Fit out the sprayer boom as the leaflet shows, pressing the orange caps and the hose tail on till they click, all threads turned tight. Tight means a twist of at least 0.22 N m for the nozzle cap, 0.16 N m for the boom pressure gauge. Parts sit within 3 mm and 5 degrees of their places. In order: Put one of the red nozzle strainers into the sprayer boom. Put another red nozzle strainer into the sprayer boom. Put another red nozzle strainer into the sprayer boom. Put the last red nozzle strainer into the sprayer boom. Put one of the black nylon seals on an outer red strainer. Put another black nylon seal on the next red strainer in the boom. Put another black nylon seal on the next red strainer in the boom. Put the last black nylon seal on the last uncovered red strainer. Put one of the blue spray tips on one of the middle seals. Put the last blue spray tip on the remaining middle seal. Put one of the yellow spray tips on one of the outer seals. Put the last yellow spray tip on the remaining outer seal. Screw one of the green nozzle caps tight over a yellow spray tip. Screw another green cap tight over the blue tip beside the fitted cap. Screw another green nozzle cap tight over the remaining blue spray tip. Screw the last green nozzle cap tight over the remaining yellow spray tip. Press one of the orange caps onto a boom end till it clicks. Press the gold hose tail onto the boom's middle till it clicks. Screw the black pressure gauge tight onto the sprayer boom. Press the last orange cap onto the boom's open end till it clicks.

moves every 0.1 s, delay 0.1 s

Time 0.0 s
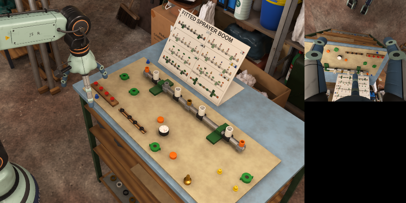C545 R446691456501600500468500595142t500418647i571541647m429541647e375621405

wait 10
B504499505
B514497517
B528494533
B540491548
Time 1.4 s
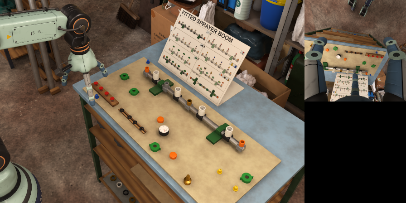C545 R447691458502600500465500594142t500418647i571541647m429541647e378621405

B549489560
B555489566
B556489568
B554489565
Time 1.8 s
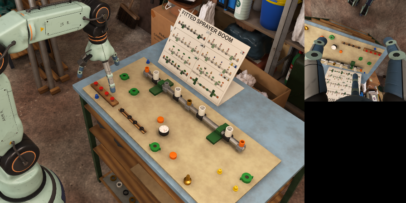C545 R459691474501600500449500586142t500418647i571541647m429541647e398621409

B548490558
B538492546
B525495531
B511498515
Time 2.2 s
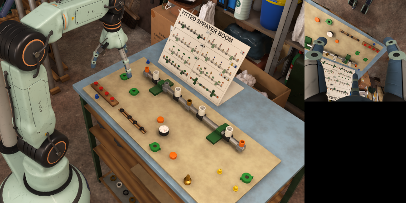C545 R467691489501600500436500577142t500418647i571541647m429541647e419621416

hold
hold
hold
hold
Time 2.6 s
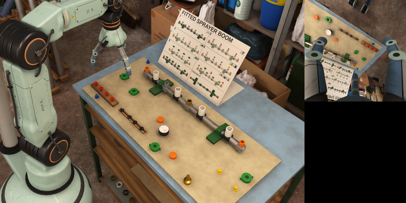C545 R466691491501600501434500575142t500418647i571541647m429541647e421621417

hold
hold
hold
R498505503500501500500t500509500i492495500m508495500
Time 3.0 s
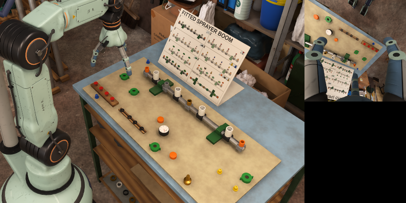C545 R467691491501600501434500575142t500418647i571541647m429541647e421621417

R496512508500503500500t500512500i490494500m510494500
R493519512500505500500t500511500i491495500m509495500
R491524515500505500500t500508499i491495499m509495499
R490527517500505500500t500506500i491495500m509495500
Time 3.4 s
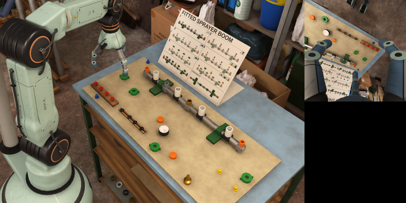C545 R465696494501600500438500578125t500430647i561535647m439535647e423621419

R490527516500506500500t500505500i491495500m509495500
R490527516500506500500t500506500i490494500m510494500
R490526517500506500500t500507500i490494500m510494500
R490527517501506500500t500508500i490494500m510494500
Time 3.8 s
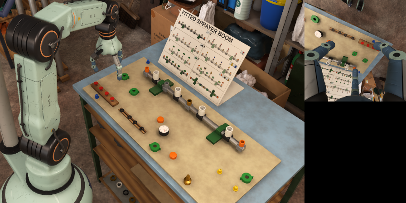C545 R460709502501600500445501584100t500438647i549528647m451528647e426622426

R490527517501506500500t500508500i490494498m510494498
R490526516500505501500t500508500i490494494m510494494
R490526516500505501500t500508500i490494490m510494490
R490527517501506500500t500508500i489494488m511494488
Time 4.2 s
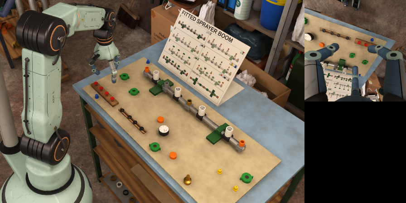C545 R456721510500600500453500588073t500448647i536520643m464520643e429623434

R489527517501506500500t500512494i490494491m510494491
R490526517500506500500t500512491i490495496m510495496
R490526517500505500500t500512488i492496499m508496499
R490527517501505500500t500512491i495497500m505497500
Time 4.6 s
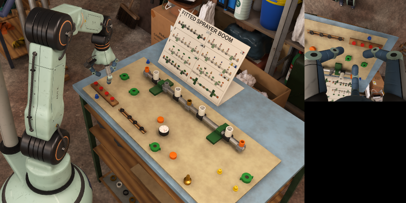C545 R451732517500600500461501592045t500463640i523513633m477513633e431626444

R490526517501506500500t500509495
R490526517500506500500t500507498
R490526517500506500500t500505500
R490527516501506500500t500504500i499500500m501500500
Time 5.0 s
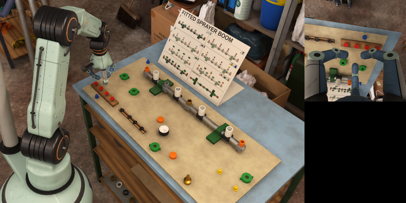C545 R447744525500600500469501595032t500474633i520511633m480511633e432631454

R490526516501505500500t500503500
R489526517501505500500
R490524517500506500500
R493518512500505500500
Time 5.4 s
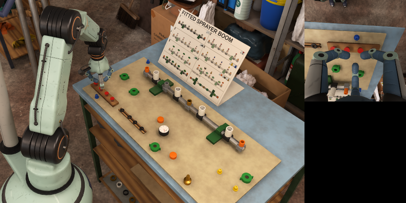C545 R442756532500600500477500597028t500478633i519511633m481511633e432637465

R496510507501503500500
R499504503
R500501500
hold
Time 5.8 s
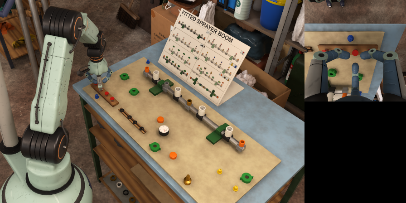C545 R441760535500600501481500598028t500478633i519511633m481511633e432640470

hold
R500505500
R500511501500501500500
R501514501
R501512501t500505500i496497500m505497500
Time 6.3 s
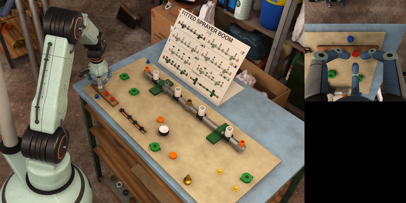C545 R440761535500600501481499598028t500478633i519511633m481511633e432641471

R500509500
R500506500i495497500
Rt500504500i495497500m505497500
Rt500504500i495497500m505497500
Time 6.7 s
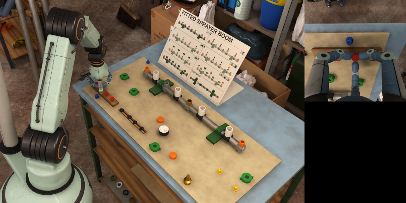C545 R441766535500600501482499598019t500482633i515509633m485509633e433643473

Rt500504500i495497500m505497500
Rt500501499i497499498m502498498
Rt500502497i495497495m505497495
hold
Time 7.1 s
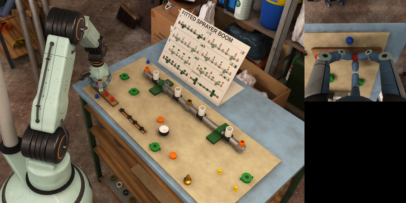C545 R441766535500600501482499598014t500485634i513507634m487507634e433643473

Ri496498497
Rm504498497
hold
hold
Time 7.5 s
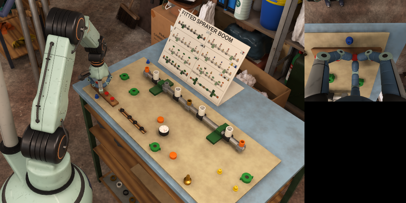C545 R441766535500600501482499598014t500484632i512507632m488507632e433643473

R500496500
R500491500
R500486500
R501483501
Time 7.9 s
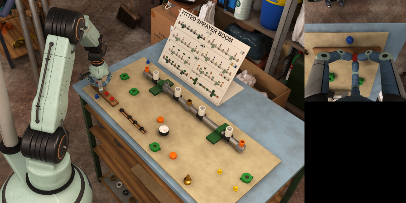C545 R441764535500600501482499598014t500484632i512507632m488508632e433642472

R507482502i497497498m503497498
R516483504
R529483507
R540483510
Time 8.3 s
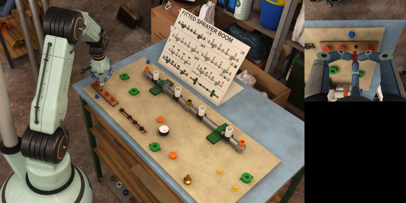C545 R444757536500600501482499598014t500484632i512507632m488507632e433640469

R545485511
R546486511
R546488511
R547489511
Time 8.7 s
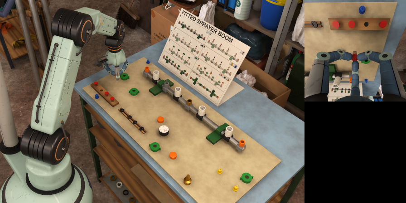C545 R463750541500600500482500598014t500483632i512507632m488507632e440642470

R547491512
R547492512500500500500
R547493512
R546495511
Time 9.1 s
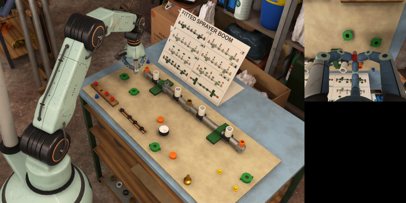C545 R483745546500600500482500598014t500483632i512507632m488507632e449649474

R541499510
R534501508
R523501505
R513501503
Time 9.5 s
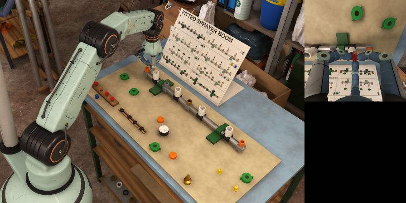C545 R501744550500600500482500598014t500483632i512507632m488507632e457660479

R505501501
hold
hold
R501506500
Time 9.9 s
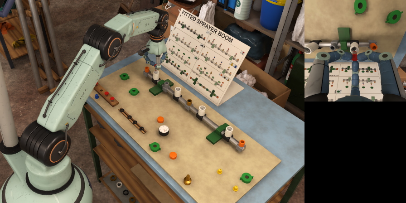C545 R505744551500600500482500598014t500483632i512507632m488507632e459663480

R502511500t500504498i498496498m502496498
R501513499
R500513499500499500500
R500513499
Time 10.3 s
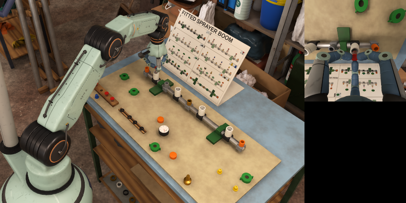C545 R505748551500600500482500598014t500484632i513506632m487506632e460664480

R501512500
R501508501
R500505501t500502498i497499498m503499498
Rt500501499i499500499m501500499
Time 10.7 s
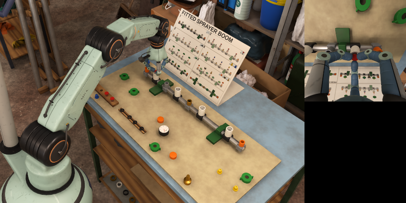C545 R506753551500600500481500598014t500484632i513505633m487505633e460665481

R500501500t500499500i501500500m499501500
Rt500496500i503501500m497502500
Rt500494500i505503500m495503500
Rt500496500i505504500m495503500
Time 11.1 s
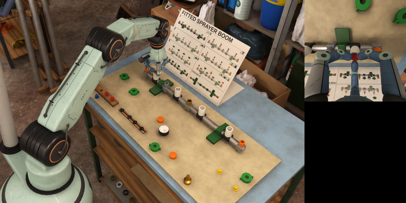C545 R505754551500600500481500598016t500483632i514506632m486506632e460666481

Ri503504500m497503500
hold
Ri500501500
hold
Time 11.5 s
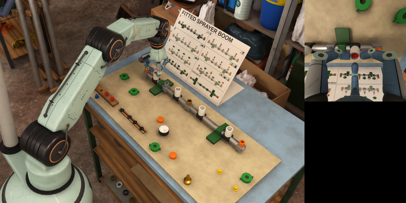C545 R505754551500600500481500598026t500479632i519510632m482510632e460666481

hold
R500494500
R497488499
R485487498
R469491497t500499500i500501500m499501500
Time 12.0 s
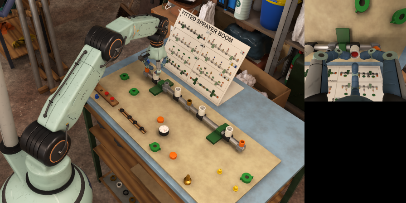C545 R504750551500600500481500598026t500479632i519510632m482510632e460664480

R453499496
R442506495
R438510494
R438512493
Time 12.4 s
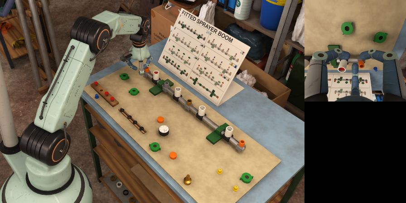C545 R483751549501600500481500598028t500478632i518511633m481511632e451654477

R438512494
R438512494
R440511494
R444510494
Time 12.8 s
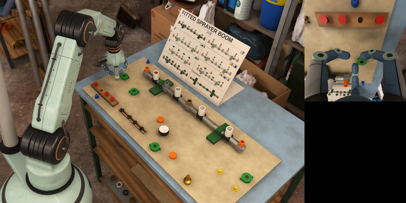C545 R455756546501600501481500598028t500478632i518511633m481511632e439647475

R453508496
R463505497
R477502498
R488501498
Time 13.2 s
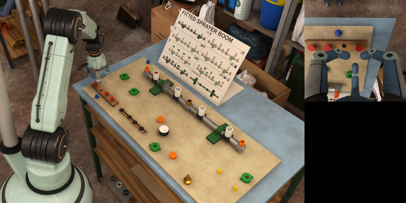C545 R436759544500600501481500598028t500478632i519511633m481511632e431644475

R495501499
hold
R500500500
hold
R500501500
R500506501
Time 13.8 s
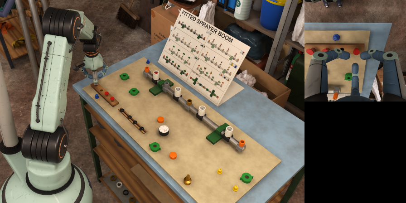C545 R434760544500600501481499598028t500478632i519511633m481511632e430644475

R499511501500501499500
R499513502
R498513501500500500500t500505500i496497500m504498500
R499510501
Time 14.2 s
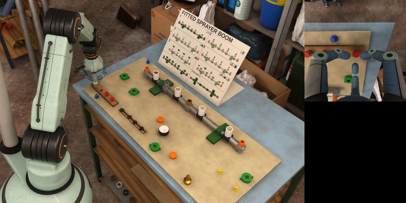C545 R434763544501600500482500598028t500478632i519511633m481511632e429646477

R500506500t500505500i496497500m504498500
Rt500503500i496498500m504498500
Rt500503500i496498500m504498500
Rt500499500i499500500m504498500
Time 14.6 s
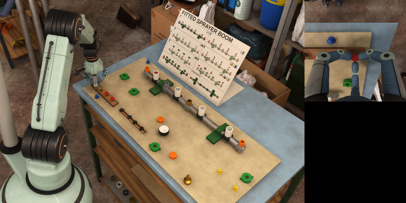C545 R434767544500600500481500598018t500483632i514508633m485509632e430647479

Rt500498500i501500500m504497500
Rt500501499i497498498m502499498
Rt500503498i495497497m503498497
Rt500503499i496498498m501500498
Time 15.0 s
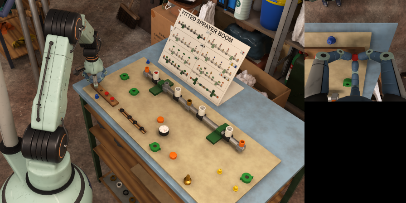C545 R434766544500600500481500598015t500483632i514508633m488506632e430647479

hold
Rm502499499
Ri497498498m503498498
Rt500502499i496498498m504498498
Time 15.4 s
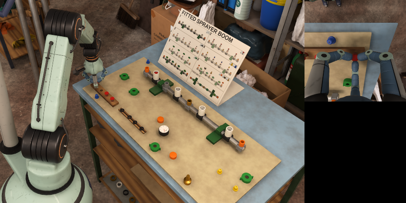C545 R434766544500600500481500598014t500484632i512507632m488507632e429647478

R500497500t500503499
R500492500
R500486501i497498498m503498498
R501483500t500502499m502498499
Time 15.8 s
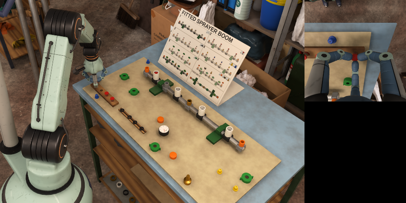C545 R434765544500600500481500598014t500484632i512508632m488507632e429646478

R508483498
R518485496
R532487493t500502498
R543488490
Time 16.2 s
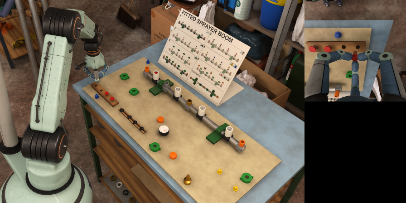C545 R437758543500600501481500598014t500484633i512507632m488507632e431643474

R551488488
R554489487
R555490487i498499499
R555492487i497499499m503498498
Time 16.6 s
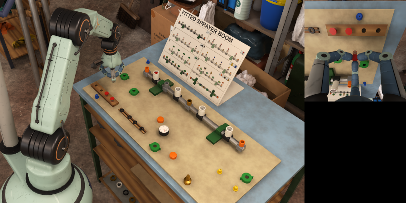C545 R459752538500600501481499598014t500484632i512507632m487507632e439641469

R555492487
R555493486m504498497
R555493487i498499499m503499498
R555494487
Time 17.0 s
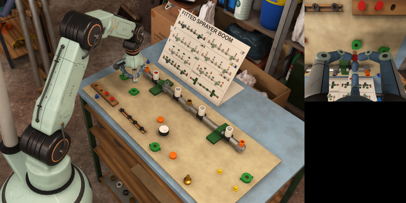C545 R483749533500600500481500598014t500484632i512507633m487507632e448643466

R555494487
R555494487
R555495487m503498498
R553496487
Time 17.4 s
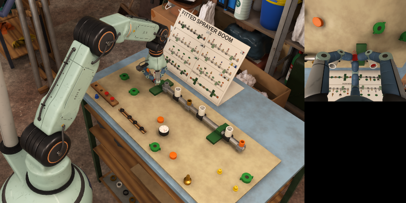C545 R507746527500600500481500598014t500484632i512508633m488507632e458647465

R546497489i497498498
R536498492
R523499495t500503499i496498497m504497497
R513500497t500502499i497499498m503498498
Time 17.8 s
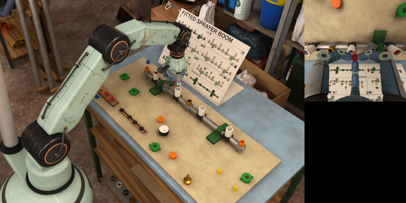C545 R527744522500600500481500598014t500484632i512508633m488507632e468655465

R505500499
hold
hold
R499506500
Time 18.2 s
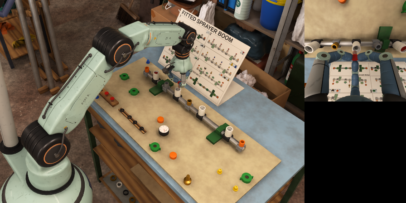C545 R531744521501600500481500598014t500484632i512508633m488507632e469656465

R497511500
R497513501
R498512501
R499513500
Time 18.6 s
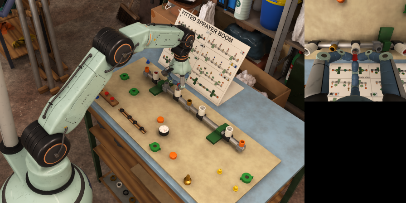C545 R530748522501600500481500598014t500484632i512508633m488507632e470657466

R500511500
R501508500
R500505499t500501500i498498499m502499499
R500503499i499499500m501500500
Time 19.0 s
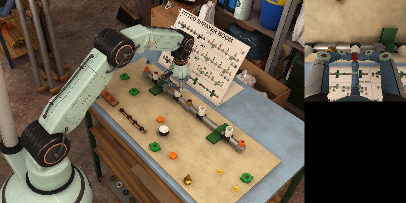C545 R530753522501600500481500598014t500484632i512508633m488507632e470659466

Rt500499500i501501500m499501500
Rt500496500i503502500m497502500
Rt500494500i505503500m495503500
Rt500496500i505503500m495503500
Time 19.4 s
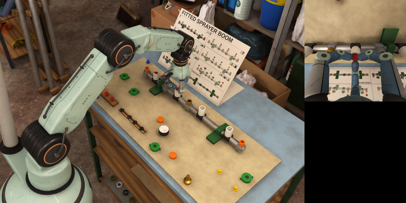C545 R530753522501600500481500598016t500483632i513509633m487507632e470659466

Ri504501500
hold
hold
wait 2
R500494500
